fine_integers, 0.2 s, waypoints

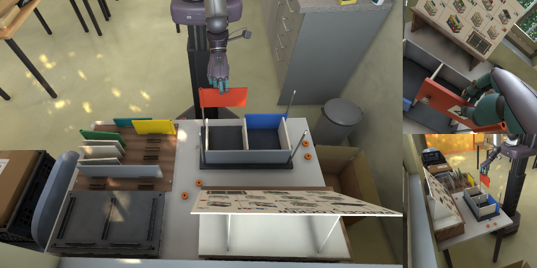R 398 101 274, 4 5 -100, 100 -2 4, 3, tips 15 36 125, 24 54 126, 6 55 125, -11 43 56, -22 42 51. Base. Camera 1058 71 917, -57 -6 -82, -3 100 -6
39816,10117,27371,-22309,-21978,-925,297,1511,3646,12470,2435,5427,12567,608,5460,12524,-1057,4273,5597,-2205,4208,5095,0,0,0

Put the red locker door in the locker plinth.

39743,10116,21801,-22290,-21946,-949,0,1563,5007,12037,2282,4804,12344,563,4844,12218,-1080,4303,5591,-2128,4124,5163,0,-3,0
